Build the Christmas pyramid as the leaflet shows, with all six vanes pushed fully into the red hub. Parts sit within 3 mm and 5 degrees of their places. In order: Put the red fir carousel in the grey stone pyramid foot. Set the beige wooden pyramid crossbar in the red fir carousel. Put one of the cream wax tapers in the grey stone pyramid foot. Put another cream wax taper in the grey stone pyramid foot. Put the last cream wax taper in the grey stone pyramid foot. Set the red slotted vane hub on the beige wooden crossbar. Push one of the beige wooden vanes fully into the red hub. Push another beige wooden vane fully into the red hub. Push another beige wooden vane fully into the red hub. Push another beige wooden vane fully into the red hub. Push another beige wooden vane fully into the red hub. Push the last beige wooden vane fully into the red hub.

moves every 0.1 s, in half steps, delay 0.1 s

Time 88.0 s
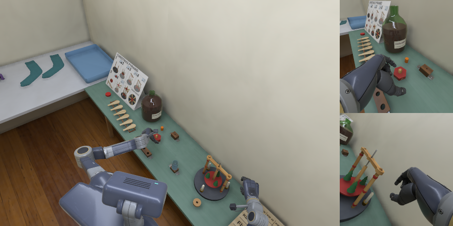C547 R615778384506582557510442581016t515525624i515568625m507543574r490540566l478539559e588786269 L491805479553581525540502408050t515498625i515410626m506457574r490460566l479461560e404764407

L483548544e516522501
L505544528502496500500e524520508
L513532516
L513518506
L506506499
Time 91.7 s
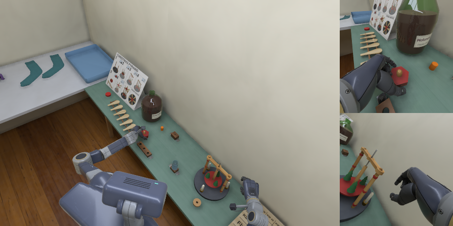C547 R615778384506582557510443581016t515525624i515568625m507543574r490540566l478539559e588786269 L474822495553581527543502410050t515498625i515410626m506457574r490460566l479461560e403770403

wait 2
Lt500496500i500503500
hold
Li500503500
Lt500497500i500503500
Lt500497500i500503500
Lt500497500i500503500
Lt500497500i500504500
Lt500497500i500504500
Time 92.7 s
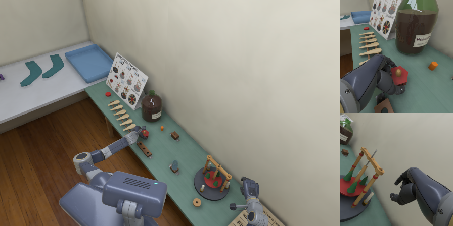C547 R615778384506582557510442581016t515525624i515568625m507543574r490540566l478539559e588786269 L474822495553581527543502410040t515491625i515416626m506457574r490460566l479461560e403770403

Lt500497500i500504500
Lt500497500i500504500
Lt500501500i500500499
Lt500497500i500504500m500500499r500500499l500500499
Lt500492499i501508499m500500497r500500497l501500498
Lt500488499i501511499l501500497
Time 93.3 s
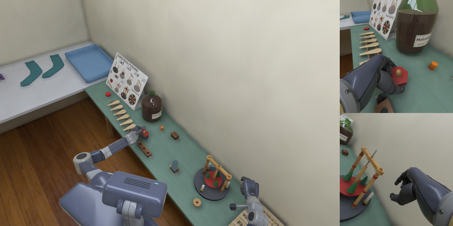C547 R615778384506582557510442581016t515525624i515568625m507543574r490540566l478539559e588786269 L474822495553581527543502410037t515490625i515419625m506457574r490460566l478461559e403770403

Lm500500497r500500497
Lt501487499i501512499m500500497r500500497l501500497
L500492498m500500497r500500497
L500484498m500500497r500500497l501499498e497484507
L498474498m500500497r500499497l500500498
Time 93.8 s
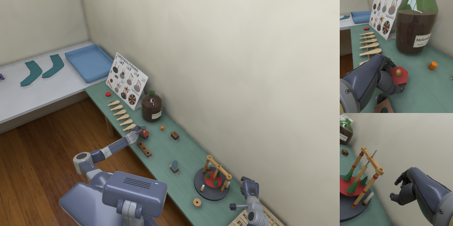C547 R615778384506582557510443581016t515525624i515568625m507543574r490540566l478539559e588786269 L474821495553581527543502410035t515488624i515420625m506457568r490460561l479461555e403769403

L498470498
L500472498m500500497r500499497l500500498
L500478498
L500486498
L500492498500502500500m500499498r500499499l500499499
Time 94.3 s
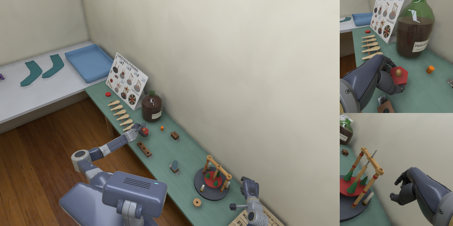C547 R615778384506582557510442581016t515525624i515568625m507543574r490540566l478539559e588786269 L474815495553581527543502410035t515488624i515420625m507457565r490459557l479461552e401766404

hold
hold
Lm500499499r499499499l500499499
L505490495
L514472487500502500500
L525450479500506500500e498472511
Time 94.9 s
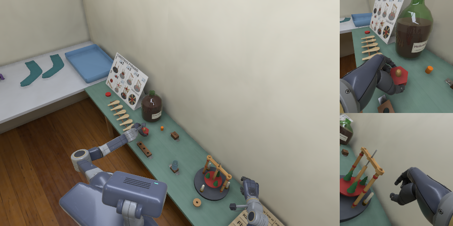C547 R615778385506582557510443581016t515525624i515568625m507543574r490540566l478539559e588786269 L476812494553581526542502409036t515488624i515420625m506455562r490458556l478459551e401765404

L534430472500508500500e496462513
L542418464500508500500e498458514
L544414462500508500500e503454518
L544414464500510500500e505454517
L544414464500510500500e509452519
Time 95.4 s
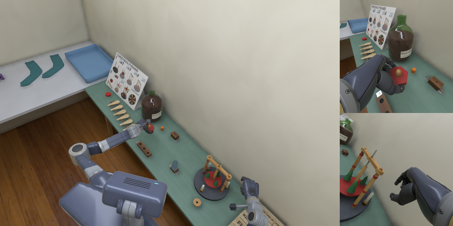C547 R615778384506582557510442581016t515525624i515568625m507543574r490540566l478539559e588786269 L487791485555581522535502406036t515488624i515420625m506455562r490458556l478459551e401753407

L544414464500510500500e511450518
L544414464500510500500e518454519
L546416461500510500500e517454517
L550420459500510500500e524454520
Re502500502 L553424456500512500500e528456519
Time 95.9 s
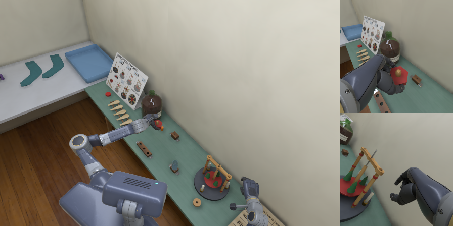C547 R615778384506582557510442581016t515525624i515568625m507543574r490540566l478539559e588786269 L500768475556581517526502403036t515488624i515420625m506455562r490458556l478459551e405740412

L559432453500514500500e534462520
L566442448500514500500e538466522
L569452443498514500500e545470523
L573464441500516498500e550474522
L577474440500516498500e552478521
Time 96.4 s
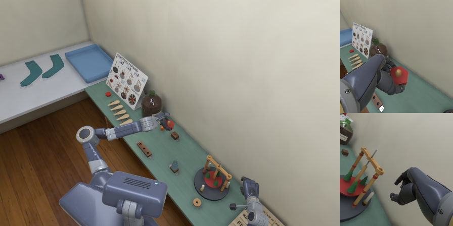C547 R616778384506582557510443581016t515525624i515568625m507543574r490540566l478539559e588786269 L518753461558581509513502401036t515488624i515420625m506455562r490458556l478459551e416730418

L578484438500516500500e559484522
L578492438500516500500e558488520
L578498438500518500500e562492518
L578498438500518500500e564492515
L576498438500516498500
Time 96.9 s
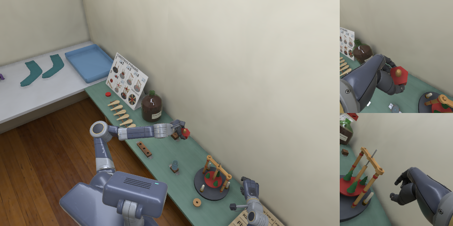C547 R616778384506582557510443581016t515525624i515568625m507543574r490540566l478539559e588786269 L541751443559581499497502400036t515488624i515420625m506455562r490458556l478459551e433726423

L576498436500516498500
L578500436500516500500e576494505
L578500438500516500500e577492501
L578498438500516498500e579494496
L578498438500516498500e580496492
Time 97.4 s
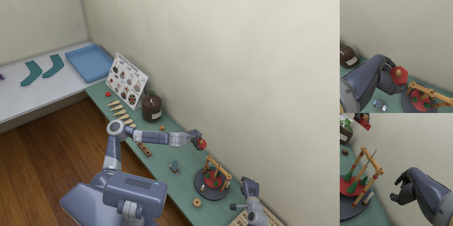C547 R616778384506582557510442581016t515525624i515568625m507543574r490540566l478539559e588786269 L563752426558581490481501402036t515488624i515420625m506455562r490458556l478459551e453725424

L576496438500516500500e579498488
L576498438500518500500t502487499r500499500e578502484
L571504441500516498500e568508484
L558514451500512498500e558512484
L537520469500508500500e537512489
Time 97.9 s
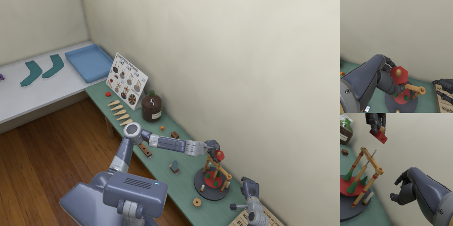C547 R616778384506582557510442581016t515525624i515568625m507543574r490540566l478539559e588786269 L584753409556581482467501405036t516488625i515420625m506455562r490457556l478459551e473726420

L514524485
L497518496
hold
hold
hold
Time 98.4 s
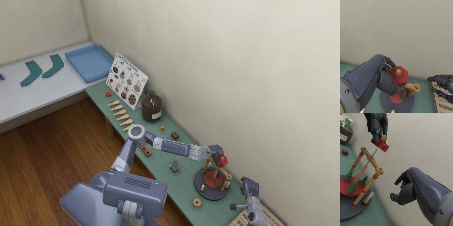C547 R616778384506582557510442581016t515525624i515568625m507543574r490540566l478539559e588786269 L586757408555581481466501406036t516488625i515420625m506455562r490457556l478459551e475728420

hold
hold
L496498501
L494498503
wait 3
L499506494502500498500
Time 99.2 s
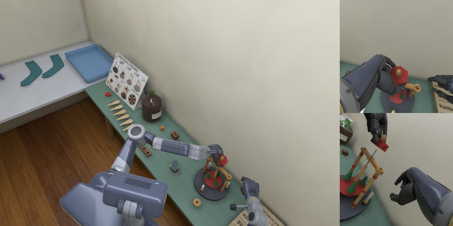C547 R616778384506582557510442581016t515525624i515568625m507543574r490540566l478539559e588786269 L585757408555581481466501406036t516488625i515420625m506455562r490457556l478459551e474728420

L501514492504502497500
L499516494
L498516498
L496516501
L496520503t499488499
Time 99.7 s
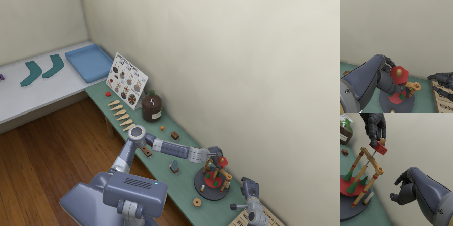C547 R616778384506582557510442581016t515525624i515568625m507543574r490540566l478539559e588786269 L586761407556581482465503406035t517488625i515420625m506455562r490457556l478459551e475730420

L496520503
L496518503e500502500
L496510503
hold
hold
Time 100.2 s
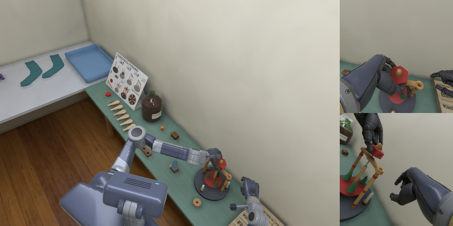C547 R616778384506582557510442581016t515525624i515568625m507543574r490540566l478539559e588786269 L586765408556581481465503406035t515488625i515420625m506455562r490457556l478459551e474731420

hold
R487498484 Lt500494500i500506500
R471500464 Lt501500500i500501500
R454498445500498498500e464518460 Lt500501500i500499500
R440498435498496498500e457518453 Lt500503500i500497500
R425498444494490499500e463512462 Lt499504500i500496500
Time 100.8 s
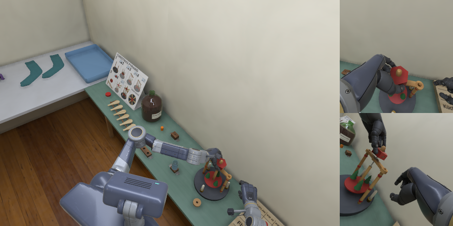C547 R609778375507582557509442581016t515525624i515568625m507543574r490540566l478539559e580791261 L586765408556581481465503406038t516489625i515418626m506455562r490457556l478459551e474731420

R414498460487484498500e483498474 L496496501t500508500i500492500m500501503r500501502l500501501
R405498482481478495500e512482488 L489484504t500506500m500501506r500500504l501502505
R400498497479474494500e535470502 L479468506t500503500r500501505
R397498502479472496500e545464512 L473454507m500500506r500501503
R399498502479472496500e551460524 L475446506m500500506r500503504l500500502
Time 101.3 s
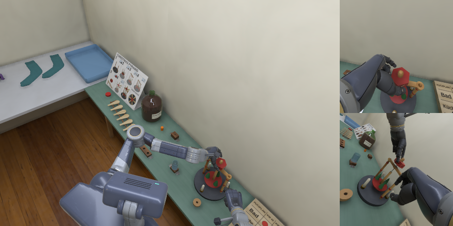C547 R584778368501589546491454589016t515525624i515568625m507543574r490540566l478539559e583786258 L583761409556581481465503406048t515496625i515410626m506456568r490458561l479461555e471728421

R399498502479472494500e555458535 L486450502l500500502
R401498503481472493500e557454549 L494464501m500500503r500502503
R404502507481472495500 L498480498r500500502l500500502
R404508511479472496500
R410522520479472494500 Lr500499501l501500502
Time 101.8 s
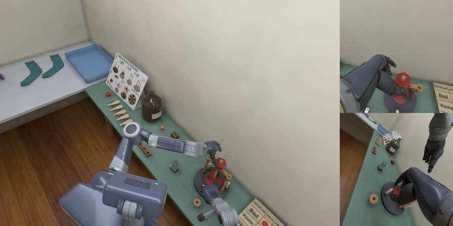C547 R557779369496596527465473590016t515525624i515568625m507543574r490540566l478539559e598774273 L581751409556581481465503406048t515496625i515410626m506456574r490460565l478461558e470724421

R420536530481474493500 Lr500499501
R432552540483476495500e515484595
R443562547483476497500
R453566547485478497500
R461562545487482496500
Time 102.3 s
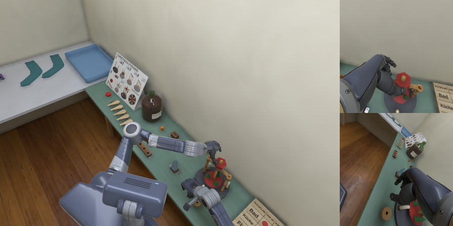C547 R538792378497600508443492582016t515525624i515568625m507543574r490540566l478539559e601770299 L581751410556581481465503406048t515496625i515410626m506456574r490460566l479461559e470724421

R471544533491486497500
R483526519496492499500
R493512507
hold
hold
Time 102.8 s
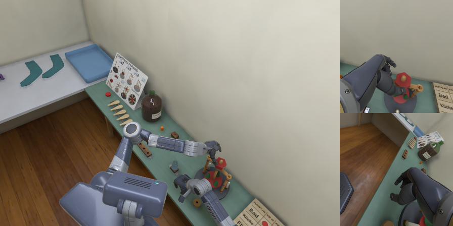C547 R533801385499600501436498577016t515525624i515568625m507543574r490540566l478539559e599771307 L581751410556581481465503406048t515496625i515410626m506456574r490460566l479461559e470724421

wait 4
L500500498
hold
hold
hold
B500502500
B502506500
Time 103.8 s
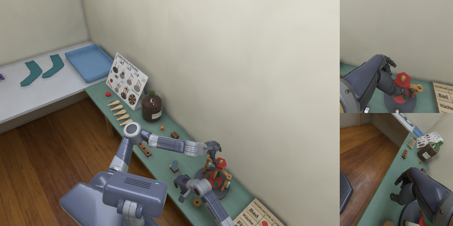C547 R533801385498600502436498577016t515525624i515568625m507543574r490540566l478539559e599771307 L581751410556581481465503406048t515496625i515410626m506456574r490460566l479461559e469725421

R496500499500498498500 B504512499
B506519498
B508526498
R496498503 B510533497
B512538497
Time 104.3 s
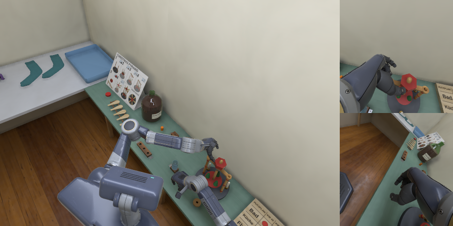C547 R527801392499600502436498577016t515525624i515568625m507543574r490540566l478539559e592771317 L575751417556581481465503407048t515496625i515410626m506456574r490460566l479461559e463725431

B514543497
B515548496
B516553495
B518556495
B519560495
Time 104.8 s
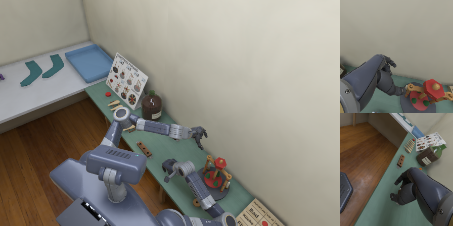C547 R512801414499600502437498578016t515525624i515568625m507543574r490540566l478539559e575771338 L560751437556581480463503407048t515496625i515410626m506456574r490460566l479461559e448725454

B520563495
B520565495
B521566495
B521568495
B521568494
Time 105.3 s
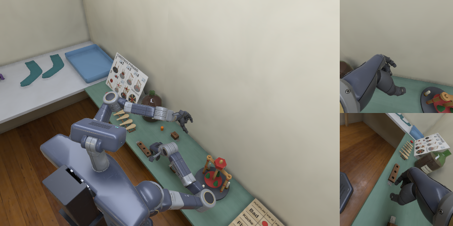C547 R492801443499600502439498579016t515525624i515568625m507543574r490540566l478539559e552771366 L541751466555581479461503408048t515496625i515410626m506456574r490460566l479461559e428725485

B521567494
L498498498 B521566495
B521565495
B520562495
B519559495
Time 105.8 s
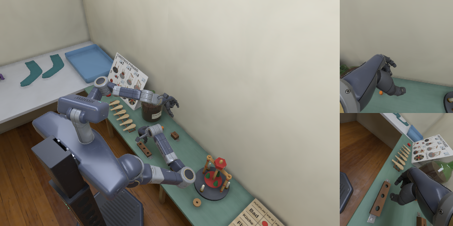C547 R472801474499600501441498580016t515525624i515568625m507543574r490540566l478539559e531771395 L521751496555581478459503409048t515496625i515410626m506456574r490460566l479461559e409725517

B517556495
B516552496
B514547496
B513541496
B511536497
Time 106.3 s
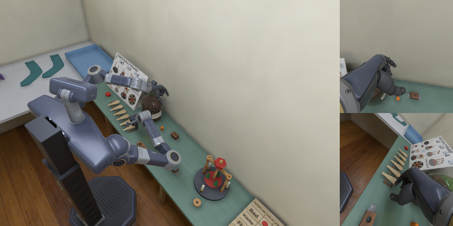C547 R456801498499600501442499581016t515525624i515568625m507543574r490540566l478539559e515771417 L505751519555580477458503409048t515496625i515410626m506456574r490460566l479461559e395724541

B510530498
B508524498
B506518498
B503512499
hold
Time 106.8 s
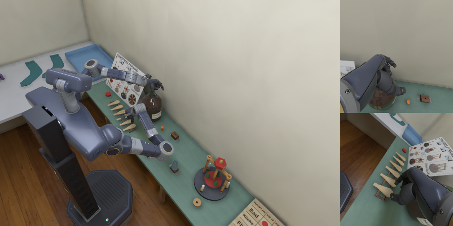C547 R449801510499600501443499582016t515525624i515568625m507543574r490540566l478539559e508771427 L498751531554580476457502410048t515496625i515410626m506456574r490460566l479461559e389724552

hold
hold
hold
hold
hold
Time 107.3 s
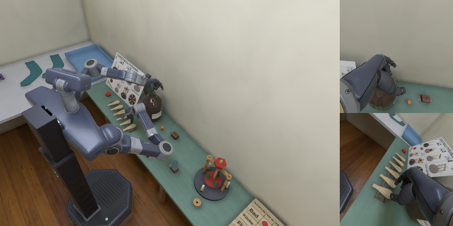C547 R449801510499600502443498582016t515525624i515568625m507543574r490540566l478539559e508771427 L499751530554581477457503410048t515496625i515410626m506456574r490460566l479461559e389724552

hold
hold
hold
Rt500497501i499504501
Rt500487502i499516502
Rt500474501i499528500
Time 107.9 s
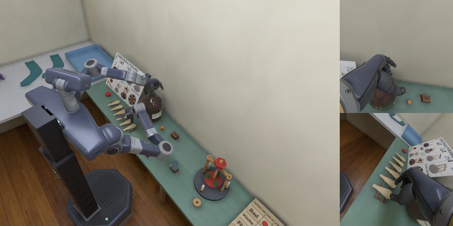C547 R449801510499600502443498582023t515521625i514574627m507543574r490540566l478539559e508771427 L498751531554581476457503410048t515496625i515410626m506456574r490460566l479461559e389725552

Rt501468498i501531497
Rt500475497i501522497
hold
hold
hold
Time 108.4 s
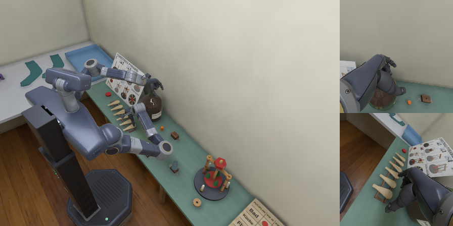C547 R449801510499600502443498582071t514488623i515604624m507543574r490540566l478539559e508771427 L498751531554581476457503410048t515496625i515410626m506456574r490460566l479461559e389725552

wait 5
R498518500t500506501i500497501
R496538503t501515501i500489501
R496558503t501515499i500488501
R496570503t500512494i500489497
R496556503t500511488i500489489
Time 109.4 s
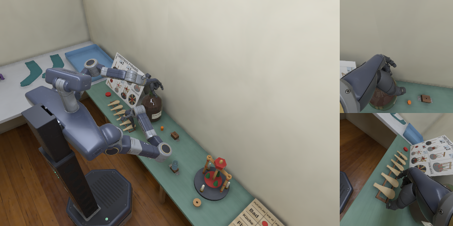C547 R449811511499600501443498582050t515503623i515593625m507543574r490540566l478539559e505777425 L498751531554581476457503410048t515496625i515410626m506456574r490460566l479461559e389725552

R498534500t501511485i501487483e495510495
R498516498t501511488i501489486
Rt500506493i500497492
Ri500497498
Rt500501499
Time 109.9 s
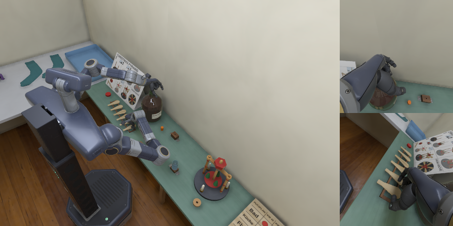C547 R448818511499600501443498582027t516518607i516577608m507543574r490540566l478539559e504779424 L498751531554581476457503410048t515496625i515410626m506456574r490460566l479461559e389725552

hold
hold
hold
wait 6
R498512500
R498524500
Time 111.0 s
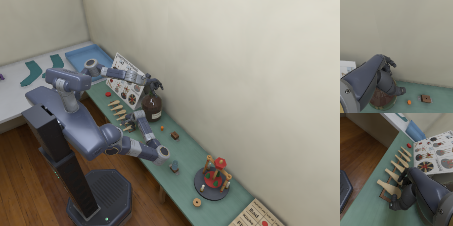C547 R448819511499600501443498582026t516519606i516575608m507543574r490540566l478539559e504779424 L498751531554581476457503410048t515496625i515410626m506456574r490460566l479461559e389725552

R500526500
R498522498
R498520498
R498516500
R498508500
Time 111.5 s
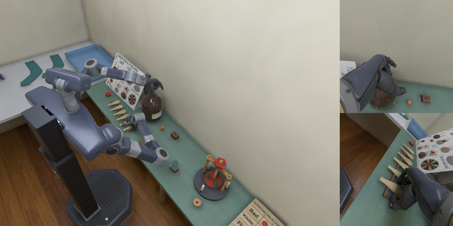C547 R448825511499600502443498582026t516519606i516575608m507543574r490540566l478539559e502782423 L498751531554581476457503410048t515496625i515410626m506456574r490460566l479461559e389725552

R498502498
hold
hold
Rt501504500i501496500
Ri501495500
Ri501495500
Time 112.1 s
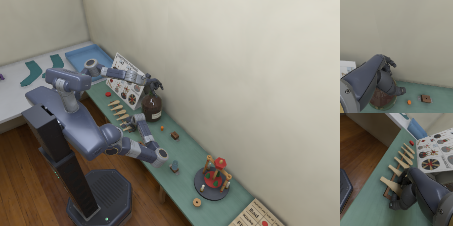C547 R448825511499600502443498582022t517521606i517572608m507543574r490540566l478539559e502782423 L498751531554581476457503410048t515496625i515410626m506456574r490460566l479461559e389725552

Rt500502500i500495500
Ri500495500
Rt500503500i500495500
Rt500503500i500495500
Rt500499500i500499500
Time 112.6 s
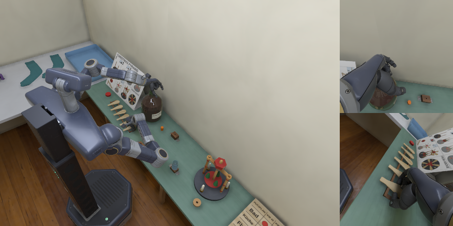C547 R448825511499600502443498582016t517524607i517566608m507543574r490540566l478539559e502782423 L498751531554581476457503410048t515496625i515410626m506456574r490460566l479461559e389725552

Rt500502499i501497498m500500499r500500499l501500499
Rt500503499i501496498m500500497r500500497l501500497
Rt500505498
Rt500504499m500500497r500500497
Ri501495498m500500497r500500497l500500498
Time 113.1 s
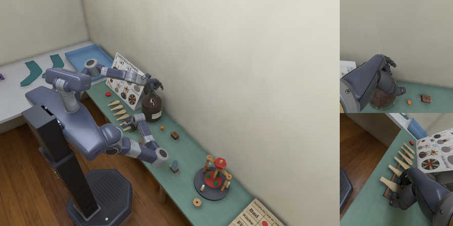C547 R448825511499600502443498582015t517525607i518566608m507543571r490540563l479540557e502782423 L498751531554581476457503410048t515496625i515410626m506456574r490460566l479461559e389725552

R500490500m500500497l500500498
R500480498m500500497r500500497l500501498
R498474498
R498474500m500500497r500501498l500501498
R498478498
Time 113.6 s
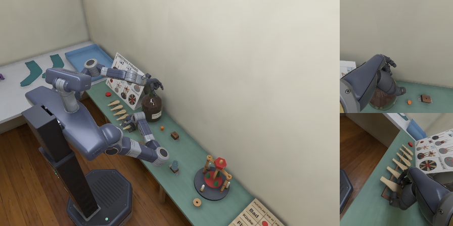C547 R448821511499600502443498582015t518525607i518566608m507543567r490540559l478541554e503781424 L498751531554581476457503410048t515496625i515410626m506456574r490460566l479461559e389725552

R498484498
R498490500m500501499r500501499l500500499
hold
hold
Rr500501499
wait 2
R500500498
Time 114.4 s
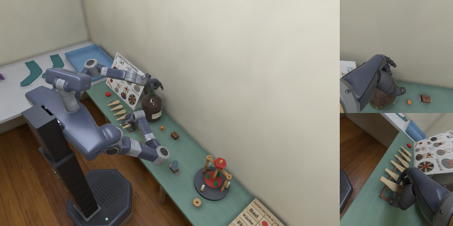C547 R448818511499600502443498582015t518525607i518566608m507544565r490542557l478541552e504780424 L498751531554581476457503410048t515496625i515410626m506456574r490460566l479461559e389725552

hold
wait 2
R510484490500504500500
R522466478502506500500
R539446465506510497500e516476454
R549430457508512497500e518470442
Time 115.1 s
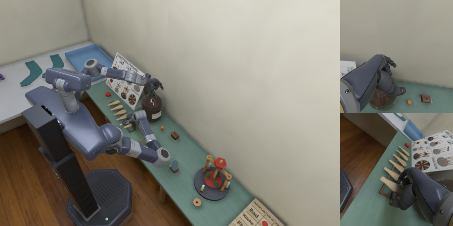C547 R454812507500600504447497584015t518525607i518566608m507544565r490542557l478541552e506777418 L498751531554581476457503410048t515496625i515410626m506456574r490460566l479461559e389725552

R555424454506514499500e514470439
R555424454506514499500e510470439
R555422452506514497500
R553422452506514497500
R553422452506514497500
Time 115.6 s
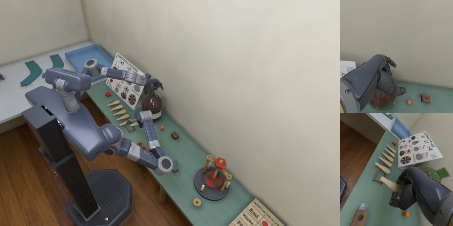C547 R469790494503599510458492591015t518525607i518566608m507544565r490542557l478541552e508769400 L498751531554581476457503410048t515496625i515410626m506456574r490460566l479461559e389725552

R555422454506514497500
R555424454506514497500e495468448
R555424454506514499500e493468450 L499498496
R556428452506514499500e489474449 L511498482504506499500
R560432449506516497500 L526498463506512497500
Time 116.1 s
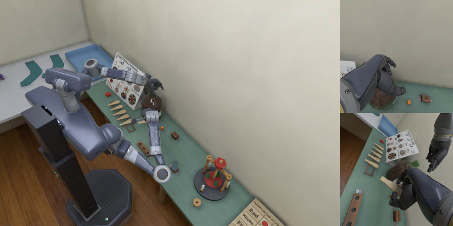C547 R485770481507598516471487595015t518525607i518566608m507544565r490542557l478541552e505762384 L500751529554581476455504411048t515496625i515410626m506456574r490460566l479461559e390725551

R565440444508518497500 L543498442509518494500
R569448441508518497500 L554498424511522494500e558500470
R572458439508518499500 L560496414513524494500e561496463
R576466436508520499500 L562494414513526494500e562500459
R576476434510520496500 L560496416513526494500e559504457
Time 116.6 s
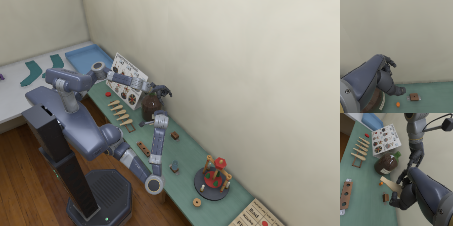C547 R506756465512597522488479597015t518525607i518566608m507544565r490542557l478541552e497762371 L515751509552581474438515423048t515496625i515410626m506456574r490460566l479461559e405725543

R576486434509520494500 L560496416513524492500e557506453
R578494436508520497500 L560498416513524492500e558508447
R580496433508522497500 L560496416513526492500e555508444
R580498433510522496500 L560496416513526492500e554506438
R578498434509520494500e485534505 L560496416513524492500
